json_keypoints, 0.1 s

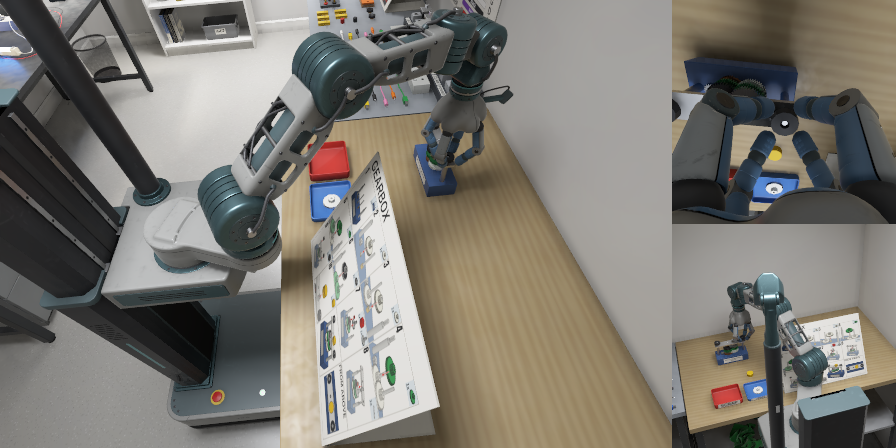R 656 138 979, 0 0 -100, -63 -78 0, 35, tips 0 -27 158, 27 0 158, 0 27 157, -27 0 157. Base. Camera 372 -467 1553, 1 61 -80, 99 -9 -5
{"arm": {"points": [656.3, 138.2, 1099.4, 673.4, 159.6, 979.4, 638.9, 117.1, 979.3], "thumb": [0.0, -26.9, 157.7], "index": [27.4, 0.0, 158.0], "middle": [0.0, 26.9, 157.2], "ring": [-26.6, 0.0, 157.3]}, "base": [0.0, 0.0, 0.000]}

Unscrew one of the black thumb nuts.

{"arm": {"points": [656.3, 138.2, 1099.4, 670.5, 156.1, 979.4, 641.8, 120.5, 979.4], "thumb": [0.0, -20.9, 156.7], "index": [21.4, 0.0, 157.0], "middle": [0.0, 22.9, 157.2], "ring": [-21.6, 0.0, 157.3]}, "base": [0.1, 0.0, 0.000]}
